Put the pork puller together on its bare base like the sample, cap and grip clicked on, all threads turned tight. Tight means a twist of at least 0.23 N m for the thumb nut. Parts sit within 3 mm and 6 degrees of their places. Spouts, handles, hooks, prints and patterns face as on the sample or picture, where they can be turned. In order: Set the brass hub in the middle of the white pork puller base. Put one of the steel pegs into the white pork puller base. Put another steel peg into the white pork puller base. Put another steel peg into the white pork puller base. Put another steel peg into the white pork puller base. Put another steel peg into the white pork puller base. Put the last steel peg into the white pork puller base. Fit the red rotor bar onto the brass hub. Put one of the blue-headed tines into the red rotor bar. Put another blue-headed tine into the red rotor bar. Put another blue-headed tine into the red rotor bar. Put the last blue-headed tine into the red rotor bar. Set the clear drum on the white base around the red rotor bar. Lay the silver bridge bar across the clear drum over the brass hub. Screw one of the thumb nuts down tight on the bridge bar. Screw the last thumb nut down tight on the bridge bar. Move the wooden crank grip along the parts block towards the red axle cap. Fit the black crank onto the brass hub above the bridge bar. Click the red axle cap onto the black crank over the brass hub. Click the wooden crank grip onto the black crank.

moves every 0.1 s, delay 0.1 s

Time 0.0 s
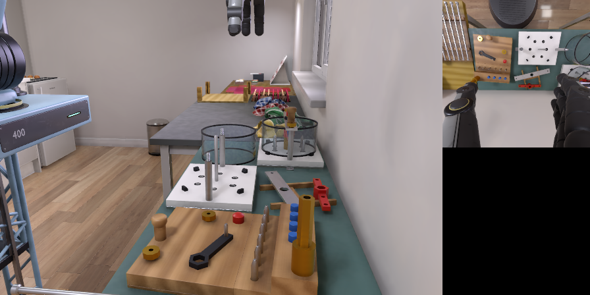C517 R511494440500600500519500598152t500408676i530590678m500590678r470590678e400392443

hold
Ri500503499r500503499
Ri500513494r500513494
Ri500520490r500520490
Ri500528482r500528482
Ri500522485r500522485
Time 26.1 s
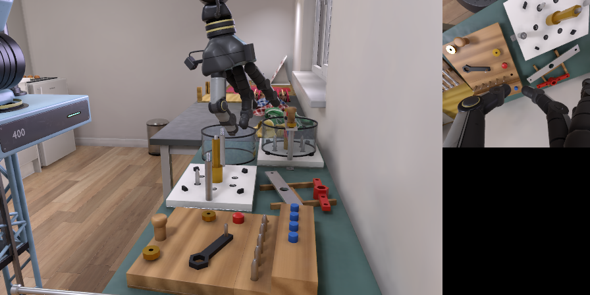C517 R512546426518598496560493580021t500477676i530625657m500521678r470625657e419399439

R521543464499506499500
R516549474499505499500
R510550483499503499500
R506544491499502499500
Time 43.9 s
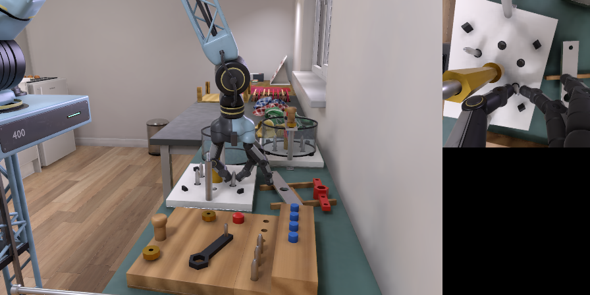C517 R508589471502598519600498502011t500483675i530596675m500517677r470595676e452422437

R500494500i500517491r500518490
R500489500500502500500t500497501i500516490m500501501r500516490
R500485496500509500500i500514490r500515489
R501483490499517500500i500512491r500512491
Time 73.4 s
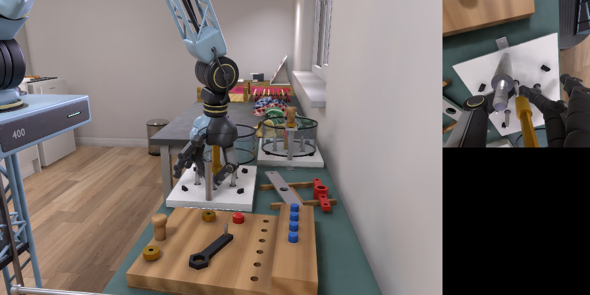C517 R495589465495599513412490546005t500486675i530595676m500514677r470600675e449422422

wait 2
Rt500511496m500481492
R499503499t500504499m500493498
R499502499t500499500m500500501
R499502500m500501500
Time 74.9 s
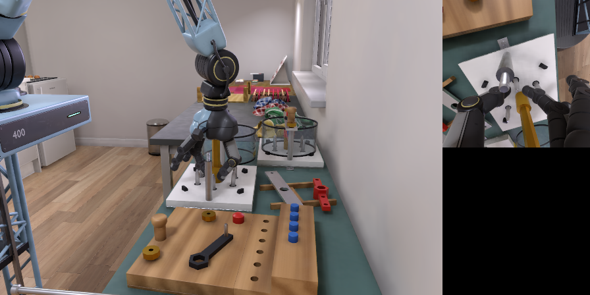C517 R496580465496599513412491547029t500473675i530611667m500526678r470612667e441416421

R542458496501504499500i500510493r500509493
R555469495502505499500i500507494r500505496
R562480496502506499500r500507494
R566493495501506498500i500502498e527522499
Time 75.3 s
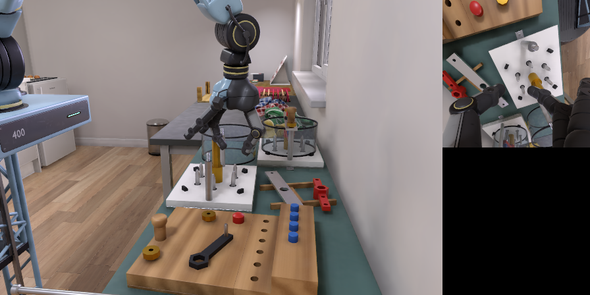C517 R515564464499599515415491553045t500465675i530622659m500533678r470620661e441417417

R566502495501505498500i500505496r500503497e532527501
R565510496501505498500
R563518494501505497500i500503497r500501499
R558528495501505497500
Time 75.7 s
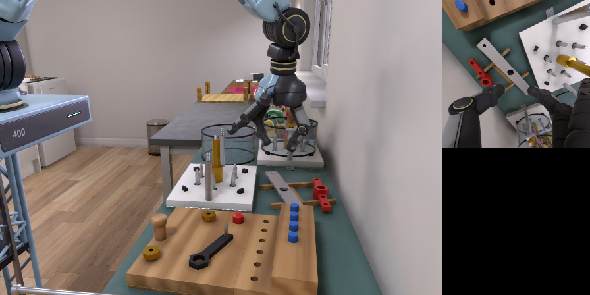C517 R544565462502599517420491559046t500464675i530625657m500534678r470624658e457431417

R551534496501504497500
R537536497500503497500
R523533499500502498500
R511525499
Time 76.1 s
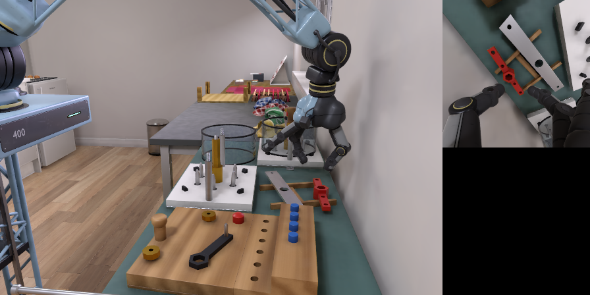C517 R563579460504598518423492563046t500464675i530625657m500534678r470625657e469448418

R504517500
R501508500
hold
hold
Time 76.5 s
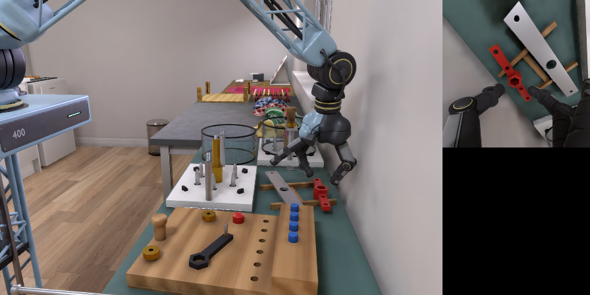C517 R565585460505598518423493563046t500464675i530625657m500534678r470625657e471451418

hold
hold
R499505500
R499511500t500501500m500499500
R500516500500501499500t500504500m500496500
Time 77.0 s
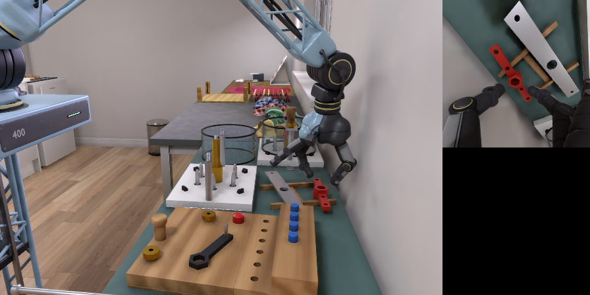C517 R565587460505598518423493563046t500464675i530625657m500534678r470625657e472452418

R500517500
R499515500t500504500m500496500
R500511500t500504501m500496501
R500506500t500504501m500496501
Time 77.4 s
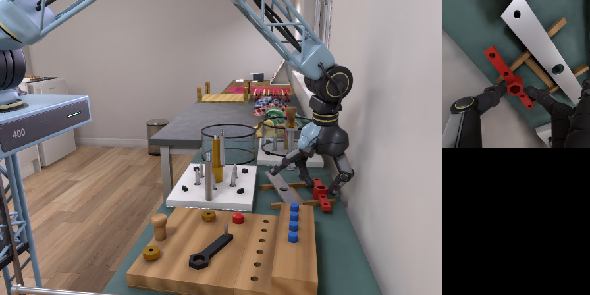C517 R565594460506598518423494564038t500468675i530625657m500530678r470625657e474455418

Rt500504500m500496500
Rt500505500m500494500
Rt500505500m500494500
Rt500501500m500499500
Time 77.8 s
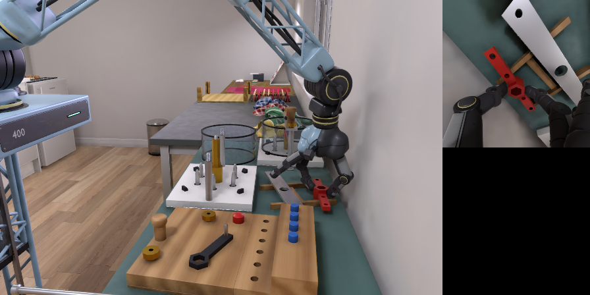C517 R565594460507598517423494564030t500472676i530625657m500525679r470625657e474455419

Rt500506498i500497503m500489496r500497502
Rt500513495i500493506m500479491r500493506
Rt500519493m500471487r500493506
R499500500i500492506m500472488r500492506
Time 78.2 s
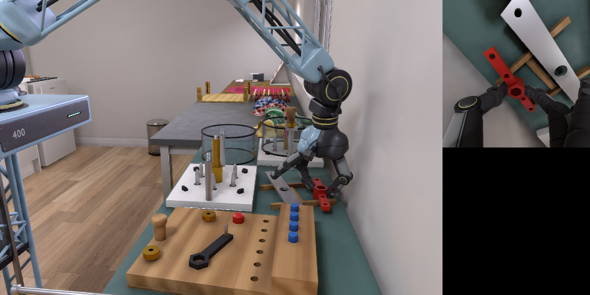C517 R565594460507598517423494564027t500473675i530620661m500524677r470620661e474455419

R499495500i500492506r500492506
R499487500t500516495i500492506m500475491r500492506
R496475501t500510497i500492505m500484495r500492505
R489465502501500500500t500508498i500492505m500488496r500492505
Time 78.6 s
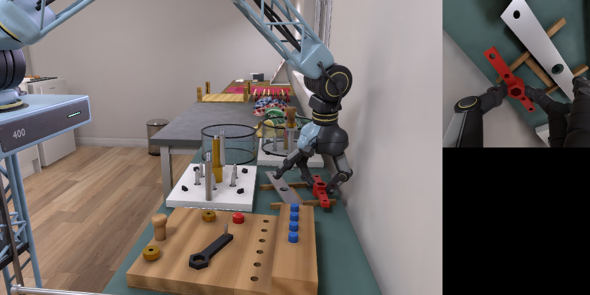C517 R564589460507598518423494564027t500473675i530611668m500524678r470610668e471451418

R477457505502500499500t500510497i500492505m500484495r500492505
R466455509502500498500t500512496i500492505m500481493r500492505
R458458511502500498500t500514496i500492505m500478492r500492504
R453463513503500499500t500516495i500494503m500476491r500495503
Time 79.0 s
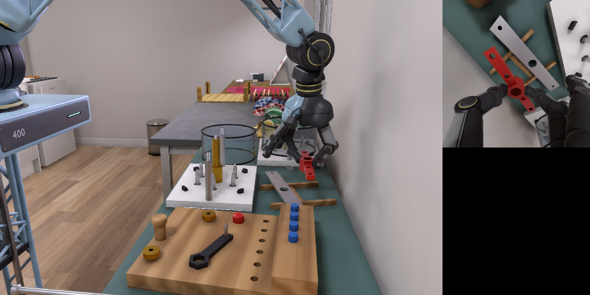C517 R551570464510597520423495564028t500473675i530601674m500524678r470601674e458433417

R450468512503500499500t500518494m500473489r500497501e460459500
R448470513503500499500t500518493m500472488r500497501e458461502
R447473515503500500500i500498501r500498501e458465501
R448477514503500500500i500497501r500497501
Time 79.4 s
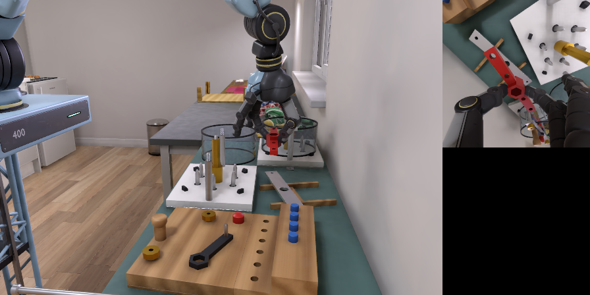C517 R528557470513596524424494564027t500474675i530598675m500524678r470596676e439415417

R451482512503500499500
R456486511
R463491510502500500500
R468494509502500500500
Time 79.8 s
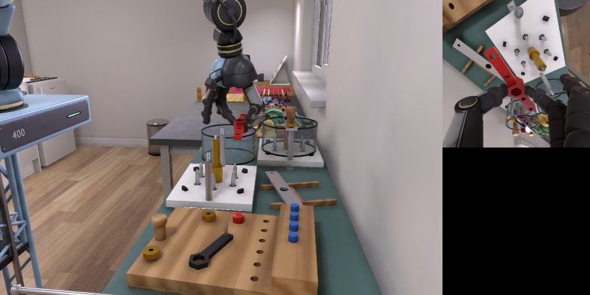C517 R509551475515595527424494565027t500474675i530595676m500524678r470594676e424405419

R473497507502500500500
R477500505502499500500
R480504505
R483507504501500500500
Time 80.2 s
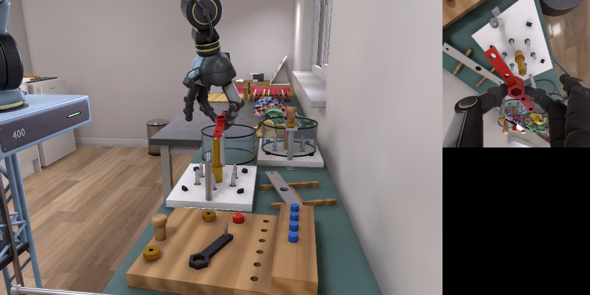C517 R499551478515595529423493564027t500474675i530595676m500524678r470594676e418402419

R488509504
R494509502
Rt500515495m500475490
R500501500t500510497i500499501m500483494r500499500
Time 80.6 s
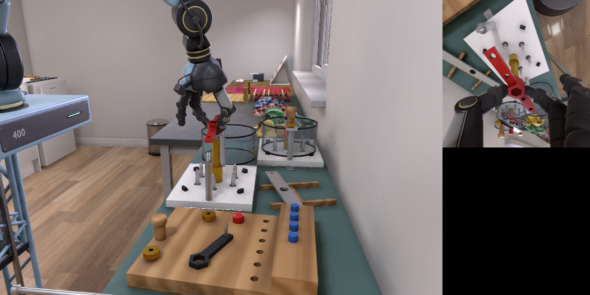C517 R495554479516594529424493564027t500474675i530595676m500524678r470594676e418402419

Rt500507498m500487496
Ri500499500
Rr500501500
hold
hold
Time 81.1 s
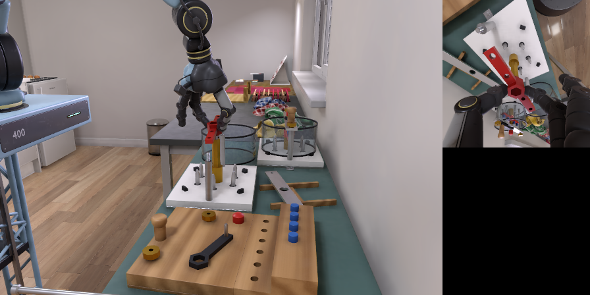C517 R495554479516594529424493564028t500473675i530593677m500524678r470594676e418402419

R500503500500500499500
R500505500
R500506499500500498500
R500506499500500498500
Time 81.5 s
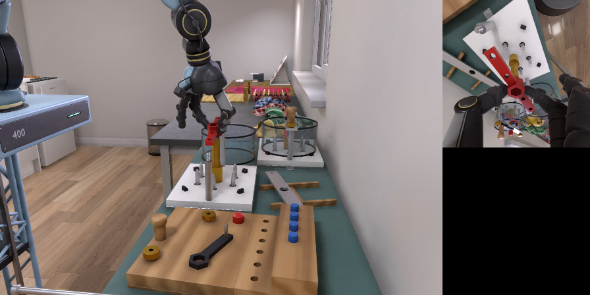C517 R495556479517594529423494564028t500473675i530593676m500524678r470594676e419403419

R499505499
R500505500
R501503502
R502501503499500500500
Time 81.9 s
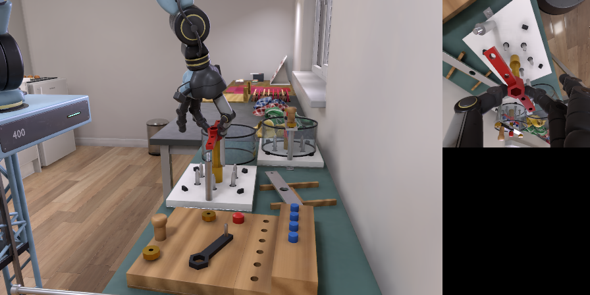C517 R496558479518594529423495564028t500473675i530593676m500524678r470594676e421403419

R502501504495500504500t500509497i500501500m500485495
R503501504491500507500t500508498m500487496e510499525
R504501503491500506500t500510497m500484495
R502502501494500504500t500512496m500481493
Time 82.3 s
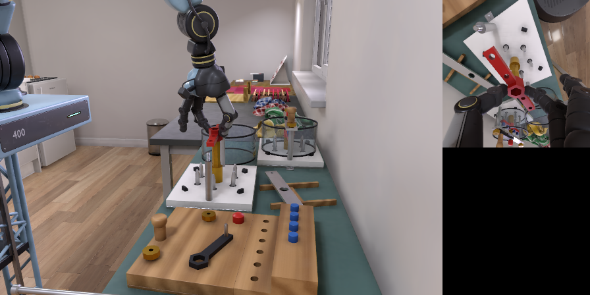C517 R497559480511597520424495564028t500473676i530595676m500524678r470594676e424403427

R500501500497501502500t500510497m500484495
Rt500508498m500487496
hold
hold
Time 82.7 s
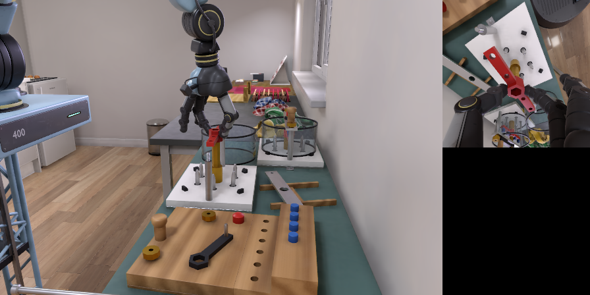C517 R497559480509598517424496565028t500472676i530595676m500524678r470594676e425403430

R500504500
R500510500
R500519500500499500500
R500524500
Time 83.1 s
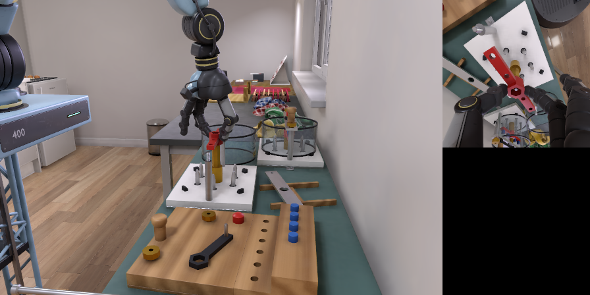C517 R496564480509598517424495565028t500472676i530595676m500524678r470594676e429405430

R500526500
R500524500
R500519500
R500514500500500500500t500507498m500489497
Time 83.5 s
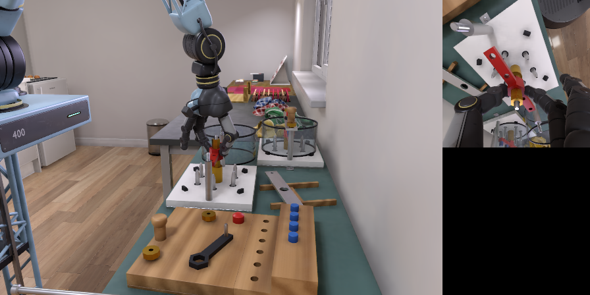C517 R497574480509598517424495564028t500473676i530595676m500524678r470594676e437410431

R499510500t500502499m500496499
R500508499t500499500m500501500
R500504500
Rt500499500
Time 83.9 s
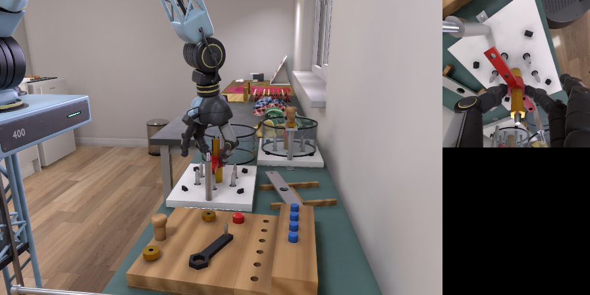C517 R497578480509598517424495564031t500471676i530595676m500526678r470594676e440412432

Rt500499500m500501500
Rt500497500m500503500
Rt500492500i500510495m500508500r500510495
Rt500491500i500519490m500508500r500517491
Rt500494500i500523486r500517491
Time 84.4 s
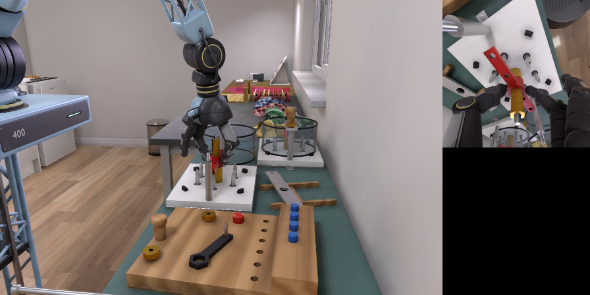C517 R497578480509598517424495564043t500465676i530603673m500532678r470602673e440412432

Rt500498500r500516489
Ri500510492r500514490
Ri500508493r500512491
R500496500i500506495
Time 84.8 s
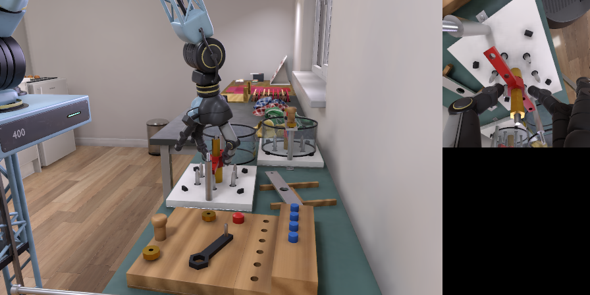C517 R497578480509598517424495564048t500463676i530620661m500534678r470621660e440412432

R500491500r500503497
R500488500i500502498r500502498
R500489499r500503497
R500493499r500505496
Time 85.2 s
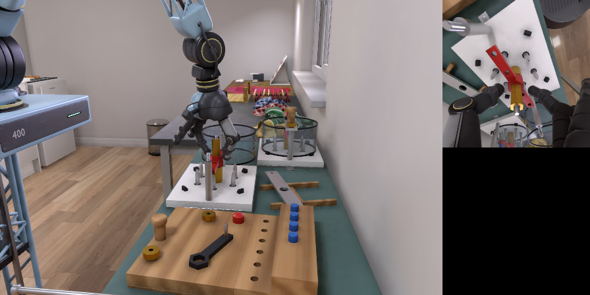C517 R497573480509598517424496565048t500463676i530624658m500535678r470622660e436410431

hold
Rr500503497
Rr500500499
hold
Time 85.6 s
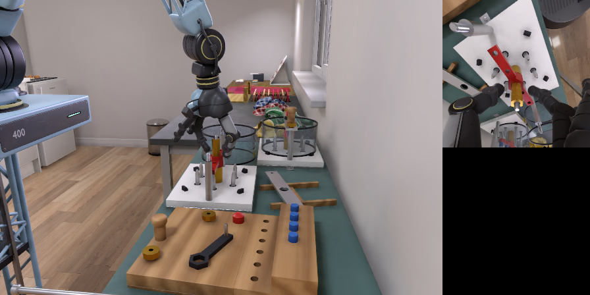C517 R497573480509598517424495564048t500463676i530624657m500535678r470625657e436410430

Rt500496502m500505501
Rt500481505m500520504r500501500
Rt500464505m500540504r500500501
Rt500452499m500547499r500500501
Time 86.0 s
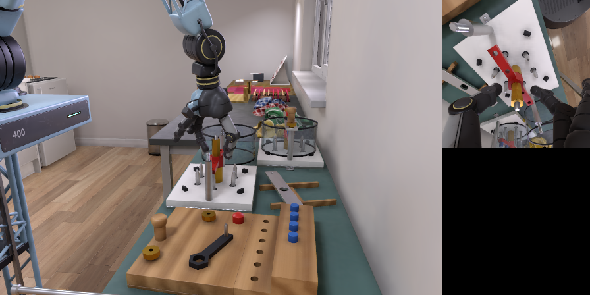C517 R497573480509598517424495564081t500449680i530624657m500553682r470626656e436410430

Rt500462497m500538496
Rm500521495
Rt500487496
Rt500492497r500501499
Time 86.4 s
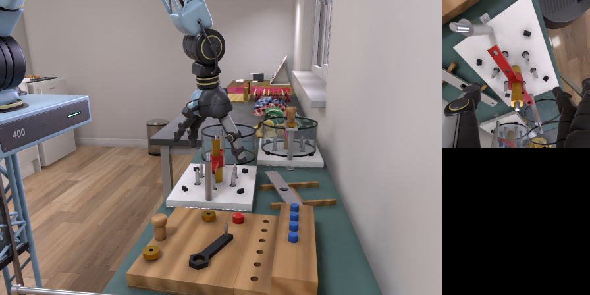C517 R497573480509598517424495564152t500412678i530624657m500590678r470624658e436410430

Rt500496498
R500499500t500501499m500496500
R500497500t500506500m500493500
R500494500t500509500m500490500
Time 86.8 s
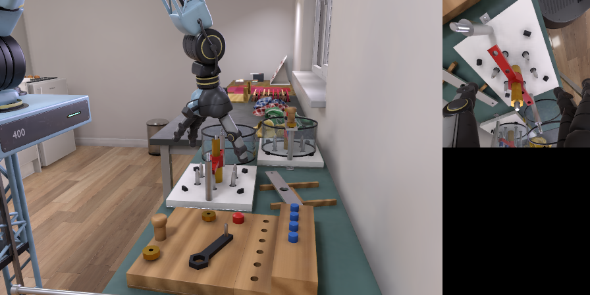C517 R497572480509598517424495564152t500411676i530624657m500586678r470623659e436410430

R500491500t500511500m500490500
R500487499t500510499m500489499
R501484497499500501500t500508499m500489499
R503483494t500506499m500489499
